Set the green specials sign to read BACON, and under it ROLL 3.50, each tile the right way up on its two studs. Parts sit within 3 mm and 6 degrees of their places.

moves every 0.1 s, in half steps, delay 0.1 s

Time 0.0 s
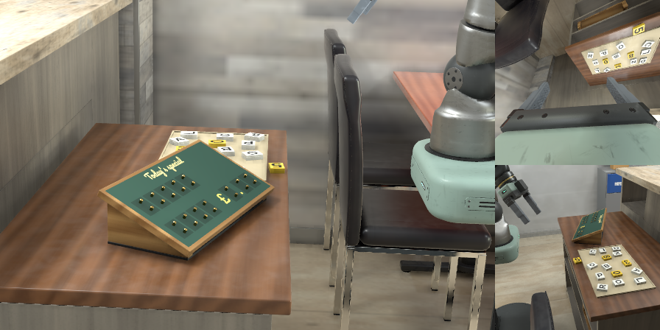C517 R569563768450582527463508408110e626487671

hold
R493504497
R482512493502496498496
R465522489507486493500
R450530485514470487497
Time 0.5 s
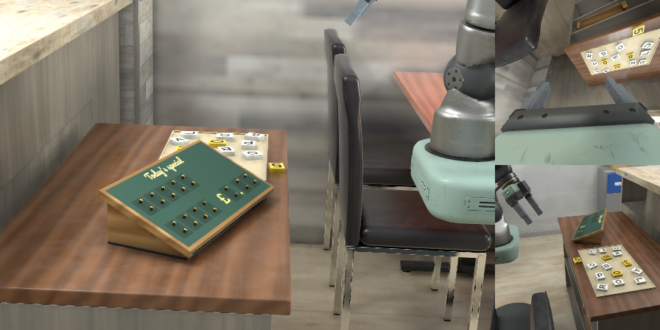C517 R566565767451583527465510407106e626487671

R447532482520456480500
R452530485524448475494
R456528484523446473500
R458526486521444473495
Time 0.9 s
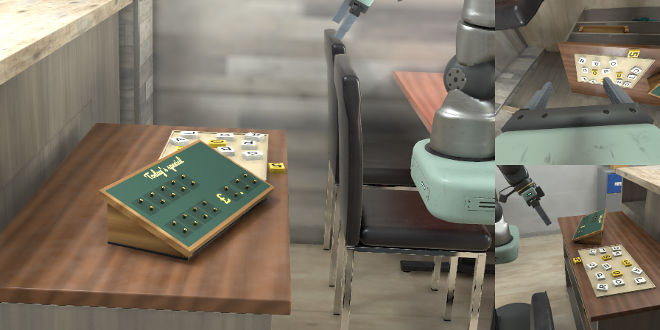C517 R555572763456587524502528404097e622486676

R460524485519444474500
R461526487519442474493
R459526488520442476500
R459526488520442478494
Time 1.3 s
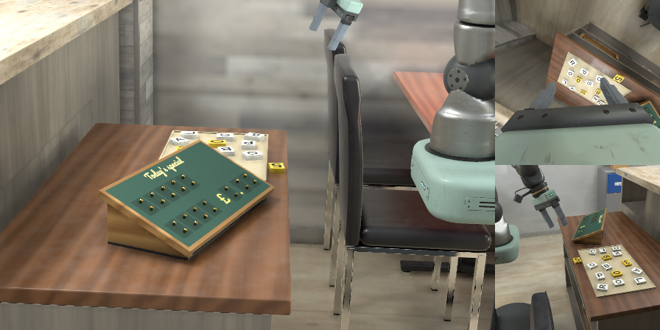C517 R546578760464591520549537421085e617487682

R458524486518440478500
R458524486517440480494
R460526485517440482500
R460526485517438484494
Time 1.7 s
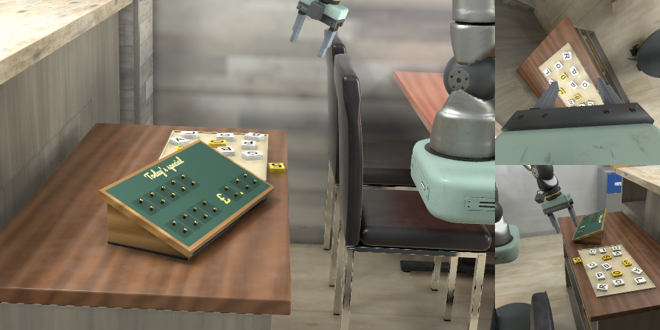C517 R537584757471594518584535457073e610487687

R459526488515438485500
R458526486516438487495
R458526486514436489500
R458526486514436489497
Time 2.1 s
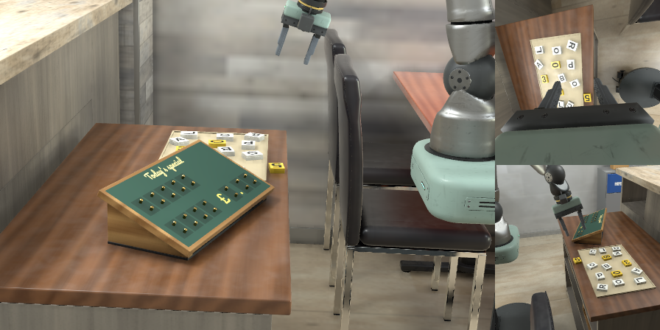C517 R527589754473595516596527506062e603489691

R459526488512438489500
R458526486513436491500
R458526486511436492500
R458526486510436490497
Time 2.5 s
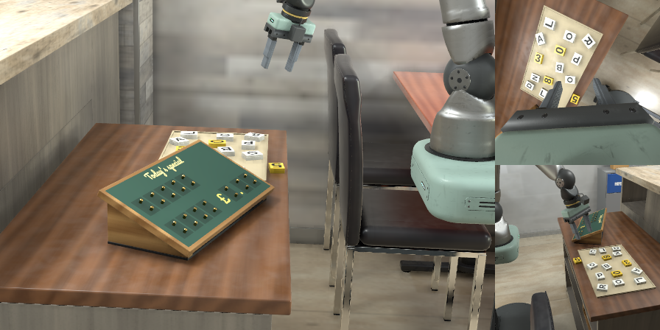C517 R518595751473596512583516554059e596491697

R458526486508436490500e473518538
R459526488509434492500
R459526488507434493500
R458526484506436491500
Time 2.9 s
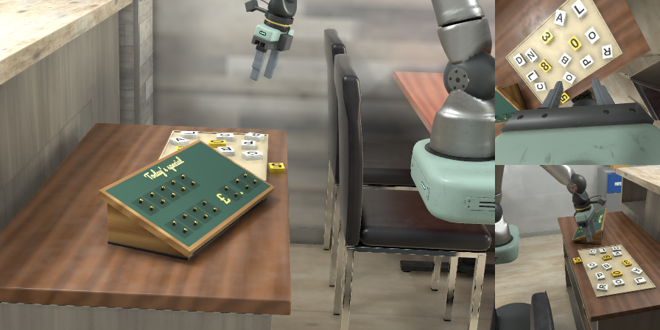C517 R509601748476597505547507588056e590495705

R459526488507436493500
R458528486505434493500
R454530485503438493500
R445534480503446495500
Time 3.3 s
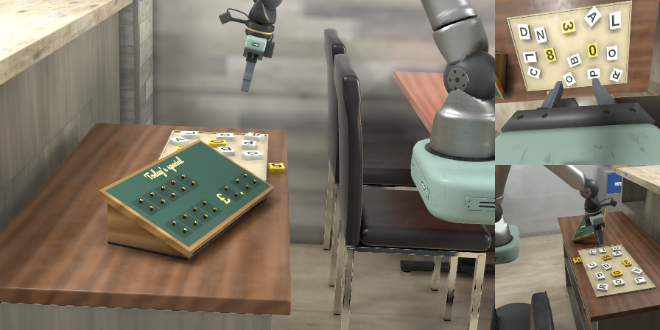C517 R500607745481598498499501600056e582501713

R450532483504462497500
R463524487502480500500
R478512494
R491504498
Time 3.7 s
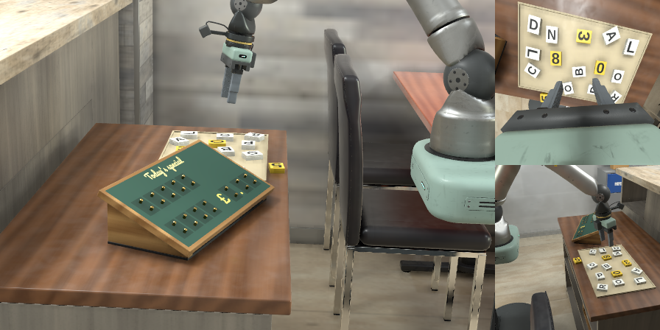C517 R490613742484599495474500597056e573509718

hold
hold
hold
R500504500
R500516500e503518504
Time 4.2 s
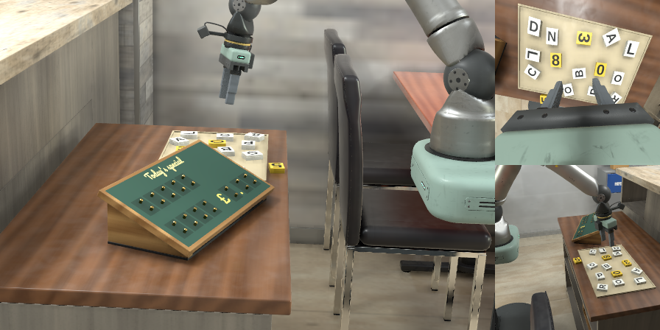C517 R489613742483598496475500597056e573509718

R500532500e502534502
R500544500e500542500
R500552498e496544503
R500548500e498542502
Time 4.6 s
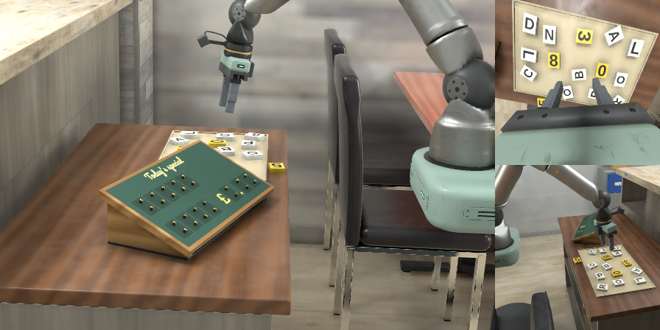C517 R489620742483598496475500597056e573516719

R500540500e500540500
R500538500e500540500
R500538500e500540500
R500538500e500540500
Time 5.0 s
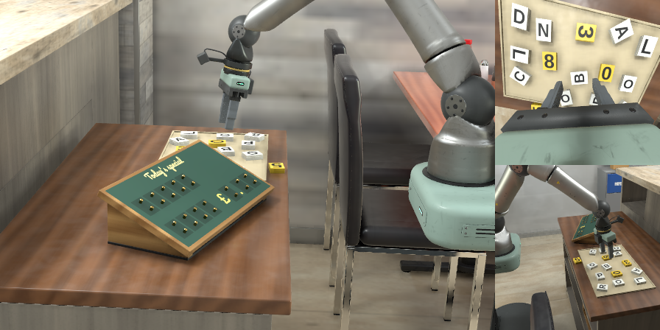C517 R489630741483598496475500597056e572525719

R500534500e502538498
R500524500e505532495
hold
hold
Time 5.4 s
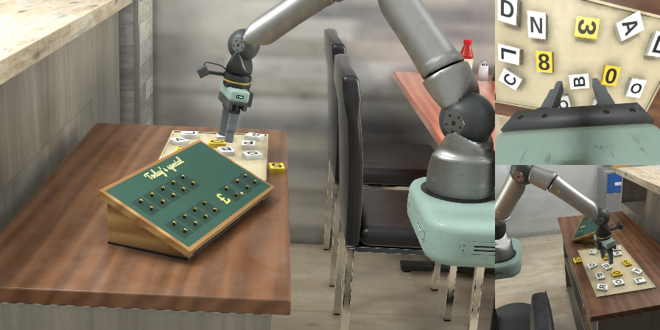C517 R489637742483598496475500597056e573533719

hold
hold
hold
R502510502
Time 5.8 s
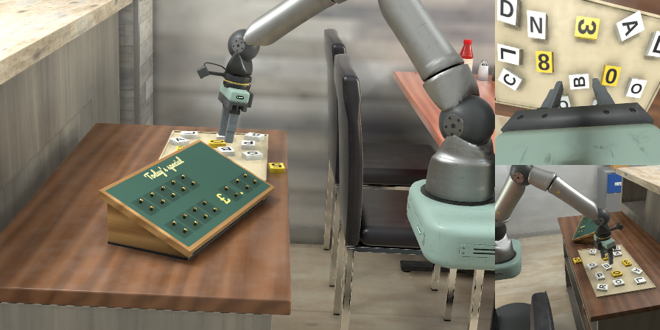C517 R489637742483598496475500597056e573534718

R503518504
R503530505
R503538505
R500534502
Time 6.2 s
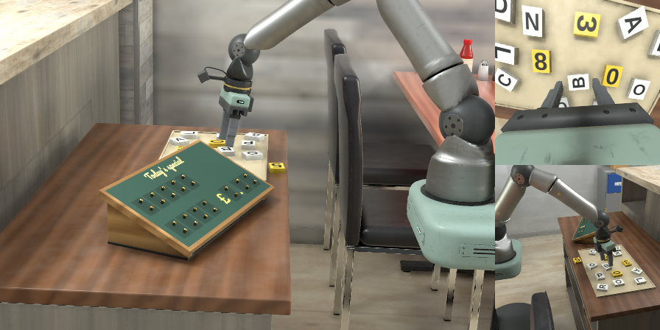C517 R490641742483599496475500597056e572535720

R500524500
hold
hold
R500500500500500500479
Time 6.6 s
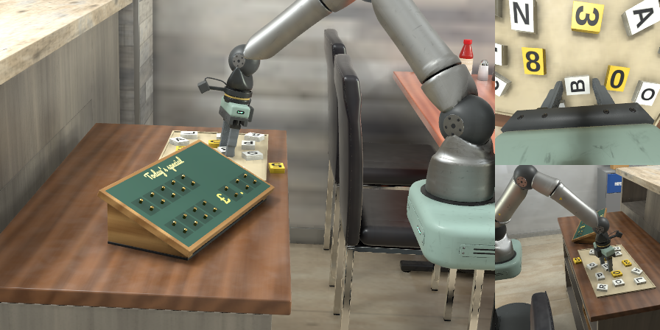C517 R490647743483598496475500597056e570537721

hold
hold
hold
hold
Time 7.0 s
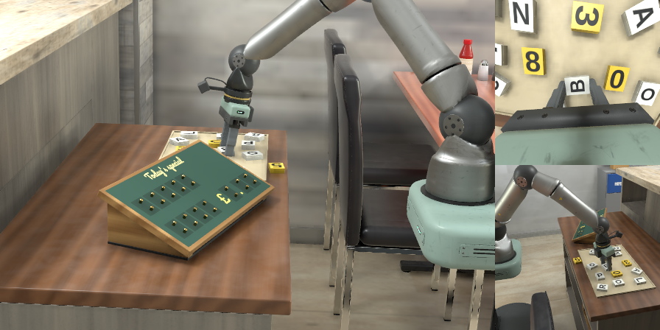C517 R490647743483598496475500597044e570537721

hold
R500486500
R500468498
R498440490500504500500
R496416478500510500500
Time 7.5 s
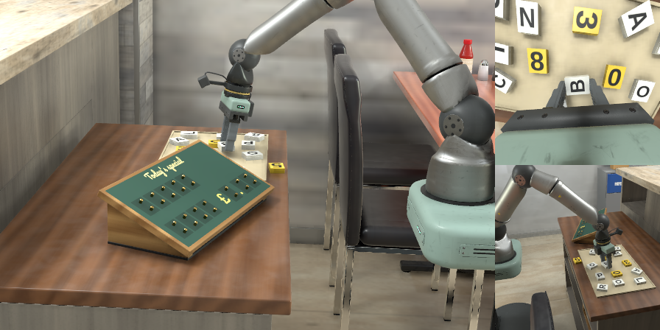C517 R490642742483598496475500597044e571536720

R491408453500522502500
R486414431500534502500
R483426412501544504500
R481440402499550506500
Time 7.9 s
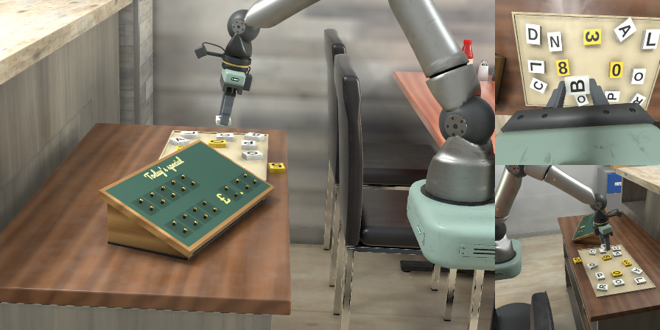C517 R487622730481598500495499600044e576527709

R479454396498552509500
R479462392496552509500
R478470388492552510500
R478476388488552511500
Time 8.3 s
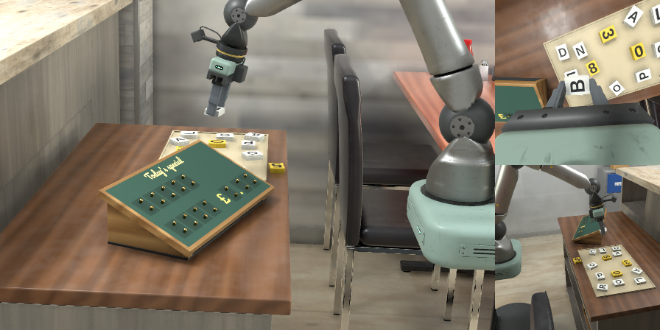C517 R483612706476597506535503594044e579521693

R478484386485552509500
R479486384484552509500
R479492382483552507500
R479494382483552505500
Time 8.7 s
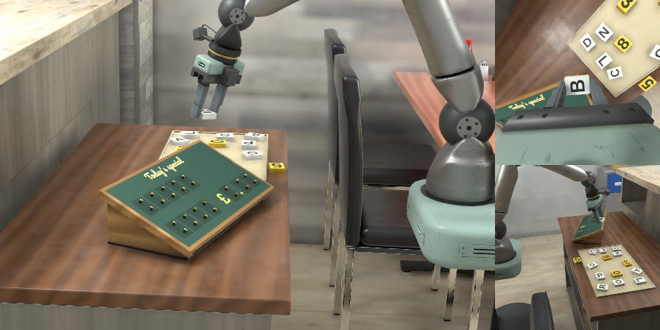C517 R478609681471596506568516572044e579519682

R477498384485552505500e476512460
R479500386487552505500e473516456
R479504386491554504500e468522443
R479504386497554505500e464526434
